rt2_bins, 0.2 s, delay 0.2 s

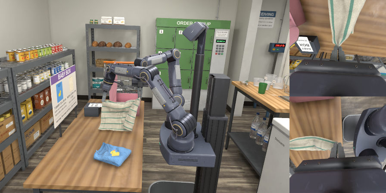R 325 -103 224, 0 0 -100, -100 -4 0, 3. L 572 -93 190, 27 0 -96, -3 100 -1, 3. Base. Camera 251 1308 666, 3 -95 -30, -100 -4 4

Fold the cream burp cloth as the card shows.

0 129 127 144 128 128 128 242 130 128 147 128 119 128 242 128 128 128
